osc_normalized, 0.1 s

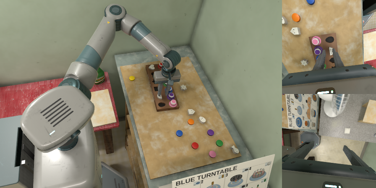R 343 -494 1341, 0 0 -100, 0 -100 0, 128. L 515 335 939, 0 0 -100, -100 7 0, 30. Base. Camera 167 -302 1888, 19 56 -81, 97 -24 6

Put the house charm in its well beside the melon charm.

[0.000, 0.000, 0.000, 0.000, 0.000, 0.000, -1.00, 0.140, -0.112, 0.011, -0.003, -0.003, -0.017, 0.13, 0.000, 0.000, 0.000]
